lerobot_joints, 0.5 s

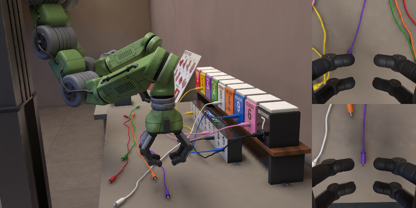R joints 44 8 17 87 122 146 78, 388 -488 87, 0 1 -100, 100 0 0, 23, tips 18 -19 131, 18 20 130, -18 20 130, -18 -20 131. L joints -12 -12 34 92 117 152 97, 428 125 100, 0 0 -100, -85 52 0, 23, tips 18 19 131, 18 -20 130, -18 -20 131, -18 20 131. Torso joints 799. Base. Camera 288 -1287 447, 10 97 -24, 99 -12 -5
{"right_j1.pos": 43.6, "right_j2.pos": 7.8, "right_j3.pos": 16.6, "right_j4.pos": 87.1, "right_j5.pos": 122.1, "right_j6.pos": 145.6, "right_j7.pos": 78.3, "right_grip.pos": 18, "right_thumb_x.pos": 18.2, "right_thumb_y.pos": -19.2, "right_thumb_z.pos": 130.8, "right_index_x.pos": 18.4, "right_index_y.pos": 19.9, "right_index_z.pos": 130.2, "right_middle_x.pos": -18.4, "right_middle_y.pos": 19.8, "right_middle_z.pos": 130.3, "right_ring_x.pos": -18.4, "right_ring_y.pos": -19.6, "right_ring_z.pos": 130.5, "left_j1.pos": -11.7, "left_j2.pos": -12.1, "left_j3.pos": 34.3, "left_j4.pos": 92.0, "left_j5.pos": 116.5, "left_j6.pos": 152.0, "left_j7.pos": 96.6, "left_grip.pos": 18, "left_thumb_x.pos": 18.5, "left_thumb_y.pos": 19.3, "left_thumb_z.pos": 130.5, "left_index_x.pos": 18.4, "left_index_y.pos": -19.7, "left_index_z.pos": 130.4, "left_middle_x.pos": -18.4, "left_middle_y.pos": -19.7, "left_middle_z.pos": 130.6, "left_ring_x.pos": -18.4, "left_ring_y.pos": 20.1, "left_ring_z.pos": 131.0, "t1.pos": 799.4, "forward.pos": 0.0, "left.pos": 0.0, "turn_left.pos": 0.0}

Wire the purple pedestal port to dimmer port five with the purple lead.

{"right_j1.pos": 43.7, "right_j2.pos": 7.8, "right_j3.pos": 16.6, "right_j4.pos": 87.1, "right_j5.pos": 122.1, "right_j6.pos": 145.5, "right_j7.pos": 78.6, "right_grip.pos": 19, "right_thumb_x.pos": 18.2, "right_thumb_y.pos": -19.2, "right_thumb_z.pos": 130.8, "right_index_x.pos": 18.4, "right_index_y.pos": 19.8, "right_index_z.pos": 130.2, "right_middle_x.pos": -18.4, "right_middle_y.pos": 19.7, "right_middle_z.pos": 130.2, "right_ring_x.pos": -18.4, "right_ring_y.pos": -20.1, "right_ring_z.pos": 130.3, "left_j1.pos": -11.7, "left_j2.pos": -5.4, "left_j3.pos": 31.4, "left_j4.pos": 85.4, "left_j5.pos": 122.8, "left_j6.pos": 144.2, "left_j7.pos": 83.6, "left_grip.pos": 18, "left_thumb_x.pos": 18.4, "left_thumb_y.pos": 19.2, "left_thumb_z.pos": 130.6, "left_index_x.pos": 18.4, "left_index_y.pos": -19.6, "left_index_z.pos": 130.5, "left_middle_x.pos": -18.4, "left_middle_y.pos": -19.4, "left_middle_z.pos": 130.5, "left_ring_x.pos": -18.4, "left_ring_y.pos": 20.0, "left_ring_z.pos": 131.1, "t1.pos": 799.4, "forward.pos": 0.0, "left.pos": 0.0, "turn_left.pos": 0.0}
